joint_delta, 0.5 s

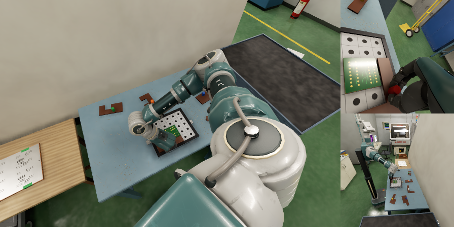R joints 62 47 -107 109 -101 93 35, 291 -212 48, -1 0 -100, -84 -54 1, 10, tips 16 32 125, 24 58 126, 6 57 125, -10 43 56, -22 42 51. Torso joints 878. Base. Head -44 58. Camera 102 -52 725, 38 -36 -85, -69 -72 0

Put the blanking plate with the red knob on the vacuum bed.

R504502496524478505535490t501511497i498492497m500496498r500500500l500500500 B500500500 E501500
